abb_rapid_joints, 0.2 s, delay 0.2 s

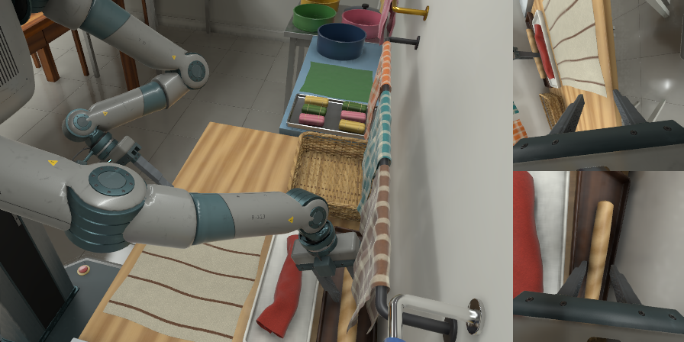R joints 72 -1 -100 37 62 -49 -37, 866 -18 862, 48 1 -87, 87 0 48, 54. L joints 45 32 -124 141 -19 -113 22, 352 149 863, 72 0 -70, -70 0 -72, 68. Torso joints 830. Base. Camera 764 -516 1616, -17 73 -67, 97 25 3
T_ROB_R: MoveAbsJ [72.1,-1.0,-100.0,37.2,62.3,-49.3,-37.2], vmax, fine, tool0;
T_ROB_R: g_MoveTo 54.0;
T_ROB_L: MoveAbsJ [45.2,32.1,-123.5,141.1,-19.4,-112.6,21.8], vmax, fine, tool0;
T_ROB_L: g_MoveTo 67.6;
Set_torso [829.9];
Set_base [0.0,0.0,0.0];

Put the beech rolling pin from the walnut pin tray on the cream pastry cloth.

T_ROB_R: MoveAbsJ [71.8,-1.5,-99.8,35.8,62.6,-48.9,-38.1], vmax, fine, tool0;
Set_base [0.0,-0.2,0.0];
